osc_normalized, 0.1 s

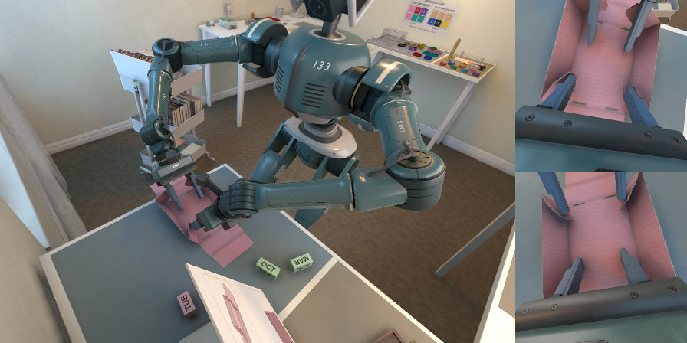R 492 -32 797, -2 66 -75, 100 3 0, 57. L 494 64 818, 1 -58 -82, -100 -1 0, 78. Base. Camera 736 426 1375, -56 -49 -67, -72 69 9

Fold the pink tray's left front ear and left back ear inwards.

[0.000, 0.000, 0.006, -0.007, 0.000, -0.002, -0.05, 0.000, 0.023, 0.085, 0.089, 0.000, 0.007, -0.36, 0.000, 0.000, 0.000]
